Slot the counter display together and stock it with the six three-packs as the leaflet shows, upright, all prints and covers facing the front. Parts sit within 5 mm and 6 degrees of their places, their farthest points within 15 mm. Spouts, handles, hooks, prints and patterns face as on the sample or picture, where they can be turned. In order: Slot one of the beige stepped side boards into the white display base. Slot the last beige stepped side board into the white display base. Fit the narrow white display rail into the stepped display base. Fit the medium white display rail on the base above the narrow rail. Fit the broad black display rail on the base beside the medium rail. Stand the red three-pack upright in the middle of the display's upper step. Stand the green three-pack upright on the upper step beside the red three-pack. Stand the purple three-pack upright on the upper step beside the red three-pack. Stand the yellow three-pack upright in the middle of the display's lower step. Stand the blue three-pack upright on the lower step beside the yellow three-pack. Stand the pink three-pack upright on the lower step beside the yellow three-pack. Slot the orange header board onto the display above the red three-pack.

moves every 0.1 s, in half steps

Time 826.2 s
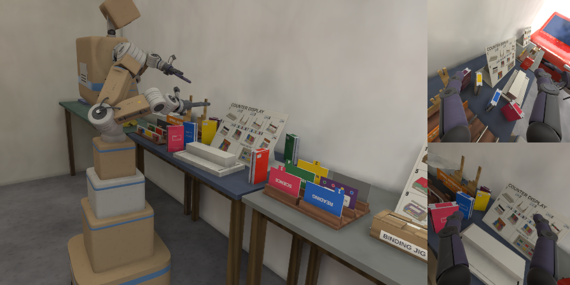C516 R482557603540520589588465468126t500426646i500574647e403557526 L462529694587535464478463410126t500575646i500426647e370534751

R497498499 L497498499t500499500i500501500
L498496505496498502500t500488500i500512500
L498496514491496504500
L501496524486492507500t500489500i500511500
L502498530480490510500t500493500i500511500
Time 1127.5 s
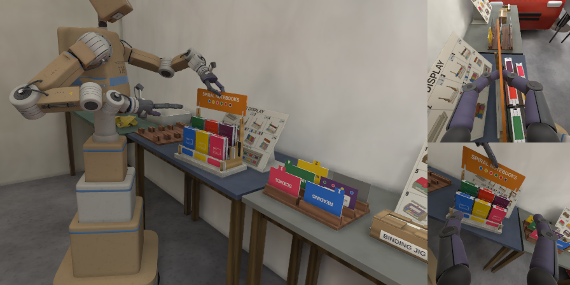C516 R460551547572520567569465437126t500426646i500574647e354540496 L513541616556557440427499431000t500511645i500498644e436516694

hold
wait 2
L496498502
L496500504
L495504507501498502500e497512495
L494504510e496516493
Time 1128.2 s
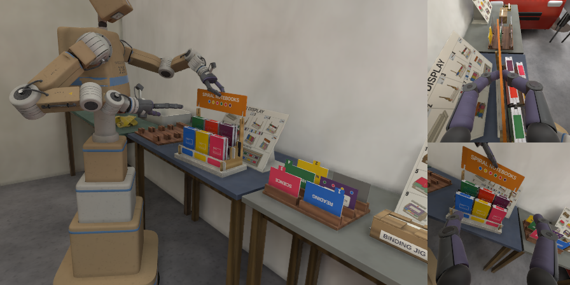C516 R460551547572520567569465437126t500426646i500574647e354540496 L513541617556558440428499431000t500511645i500498644e435517694

L495504507
L496504504
L497506504
L496508502
L496508502
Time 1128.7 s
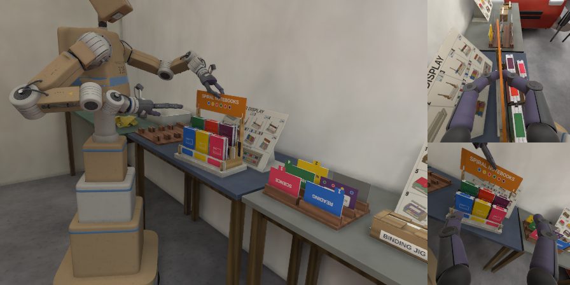C516 R460551547572520567569465437126t500426646i500574647e354540496 L512544618556558441428499431000t500511645i500498644e434520694

L496508502
L496508502
L496510502502500499500
L496512502
L498514501
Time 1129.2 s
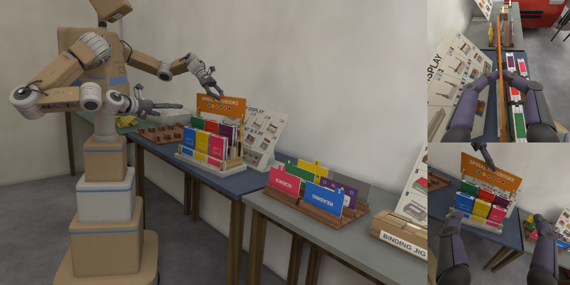C516 R460551547572520567569465437126t500426646i500574647e354540496 L512546618556558441428500431000t500511645i500498644e434521694

L498514501
L498514501
L496512502
L496508502
L497506504
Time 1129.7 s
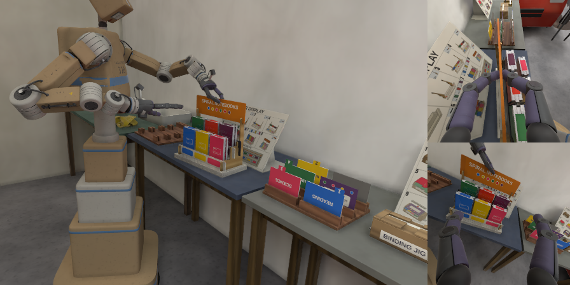C516 R460551547572520567569465437126t500426646i500574647e354540496 L512550618556558441428500431000t500511645i500498644e433523694

L497508504
L497510504
L496512502t500470481i500537471
L498512501
L499512498
